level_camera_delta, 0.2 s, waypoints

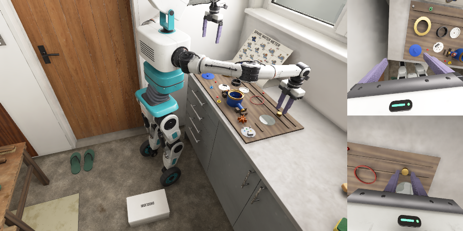R 643 748 887, 0 100 0, 31 0 -95, 40. L 268 537 1407, 0 100 0, 56 0 -83, 128. Base. Camera 1719, 1 67 74, 100 -2 0

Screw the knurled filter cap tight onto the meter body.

R501528500 L500500500 B500500500
